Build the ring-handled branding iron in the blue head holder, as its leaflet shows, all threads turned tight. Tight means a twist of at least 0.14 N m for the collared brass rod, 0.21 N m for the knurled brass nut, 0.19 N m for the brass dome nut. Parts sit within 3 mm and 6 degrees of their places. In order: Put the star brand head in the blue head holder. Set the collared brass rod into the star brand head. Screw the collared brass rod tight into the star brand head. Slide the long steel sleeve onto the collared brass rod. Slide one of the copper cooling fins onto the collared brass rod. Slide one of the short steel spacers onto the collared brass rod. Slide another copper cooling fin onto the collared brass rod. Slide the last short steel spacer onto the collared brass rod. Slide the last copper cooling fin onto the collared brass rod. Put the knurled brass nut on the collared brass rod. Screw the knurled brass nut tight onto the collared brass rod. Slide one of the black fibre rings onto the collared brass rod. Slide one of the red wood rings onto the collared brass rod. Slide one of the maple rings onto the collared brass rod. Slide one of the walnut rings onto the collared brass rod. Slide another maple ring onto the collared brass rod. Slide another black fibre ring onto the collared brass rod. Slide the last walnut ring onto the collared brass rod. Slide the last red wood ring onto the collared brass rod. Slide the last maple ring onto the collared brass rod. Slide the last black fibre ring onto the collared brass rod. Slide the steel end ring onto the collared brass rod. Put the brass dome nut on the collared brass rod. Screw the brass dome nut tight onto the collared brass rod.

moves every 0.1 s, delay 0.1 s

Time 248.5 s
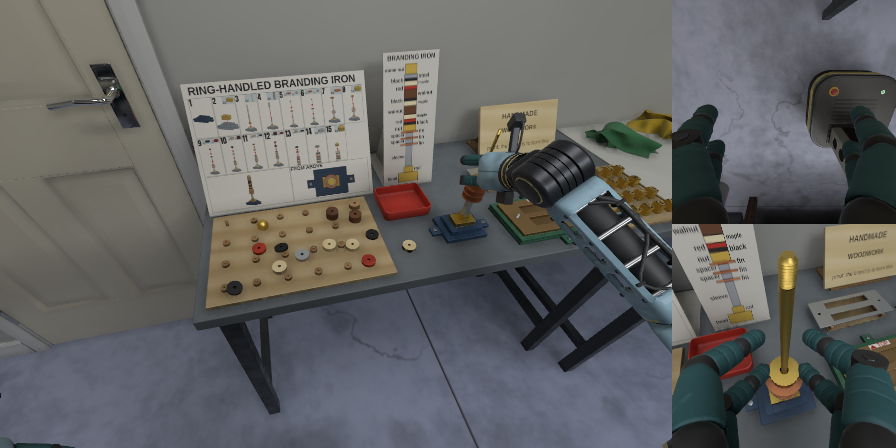C545 R574589378513555583599499485032t519476631i519524631m481520632r481480632e610587273 L399628261500600500598500520112t519566631i519434631m481434631r481566631e381553189 E488545

R497495500502558500500
R497495499502557499500e416512553
R496496499502557499500e407506546
R496497499501555499500e399500537
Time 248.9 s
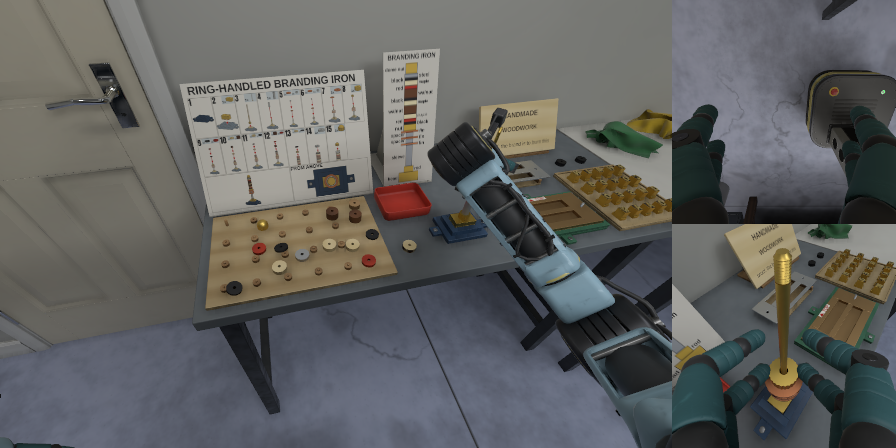C545 R575588378556554562574500433032t519476631i519524631m481520632r481479632e588594292 L399628260500600500598500520112t519566631i519434631m481434631r481566631e381553189 E488545

R495498498501552499500e401487530
R495500497500543499500e419478522
R495501497499531498500e443474517
R496500498499518498500e468480510
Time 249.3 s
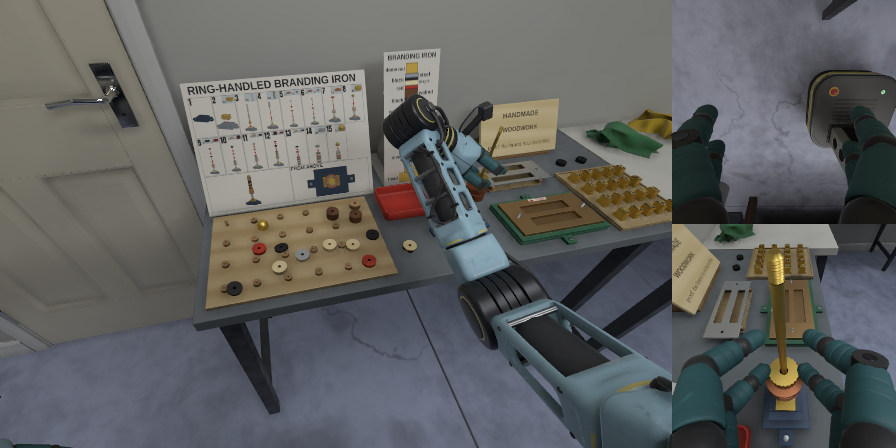C545 R576589377583554515517500402032t519476631i519524631m481520632r481480632e557592303 L399628260500600500598500520112t519566631i519434631m481434631r481566631e381553188 E488545

hold
hold
hold
hold
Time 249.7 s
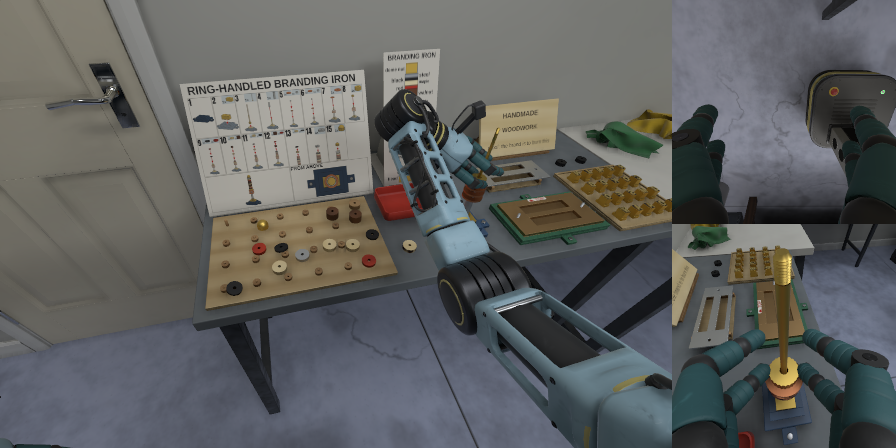C545 R575589376585553505507499400032t519476631i519524631m481520632r481480632e549587305 L399628260500600500598500520112t519566631i519434631m481434631r481566631e381553188 E488545

Rm500499499r500502499
R500499499501499501500r500501500e496502498
Rt500499500i500501500m500501500r500499500e494502498
R500499498500496500500t500496500i500504500m500502500r500497500
R499497498500486500500t500495500i500505500m500504500r500495500e491519486
R499496499500473500500t500498500i500503500e487534473
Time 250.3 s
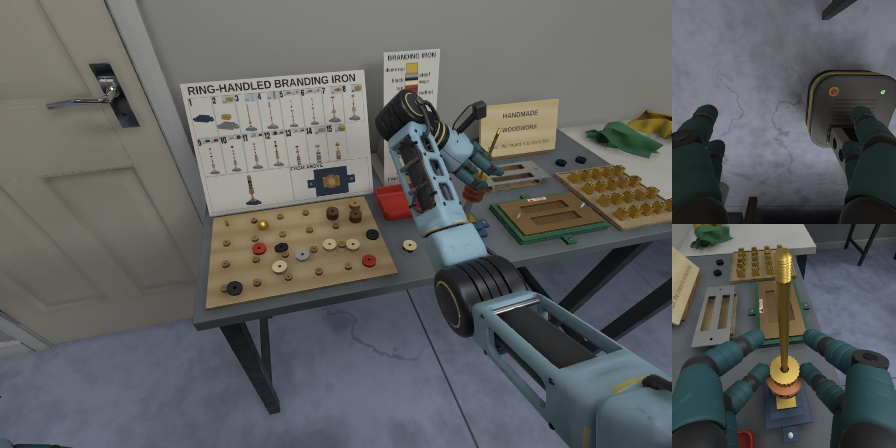C545 R575589376584553507509500400034t519475631i519525631m481523632r481478632e547588305 L399628260500600500598500520112t519566631i519434631m481434631r481566631e381553188 E488545

R501497497500456501500m500505500r500494500e488547458
R503497496500444500500m500504499r500496499
R505497495501435499500r500498499
R505497496502431499500m500501499
